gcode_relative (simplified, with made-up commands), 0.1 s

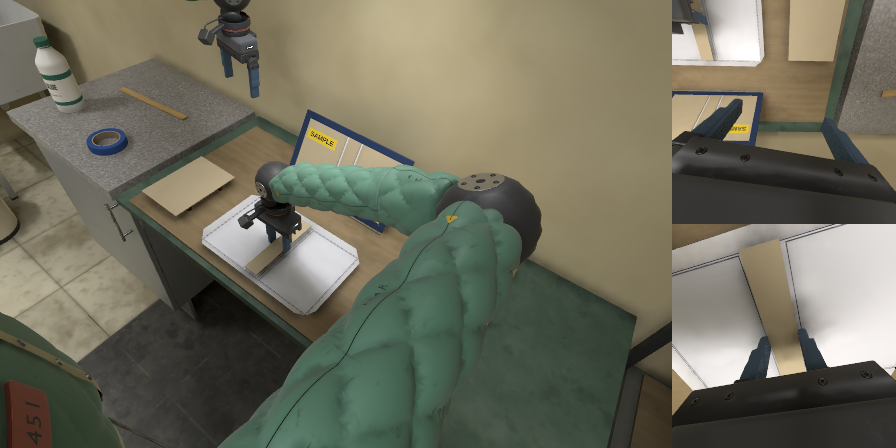R 608 308 36, 0 0 -100, -21 98 0, 39. L 705 593 318, 0 0 -100, 0 100 0, 110. Camera 260 -231 812, 48 48 -74, 76 -65 7

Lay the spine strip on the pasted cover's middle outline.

T1 G91 G1 X0.3 Y-0.4 Z-3.1 A0.0 B0.0 C0.0 S33.3
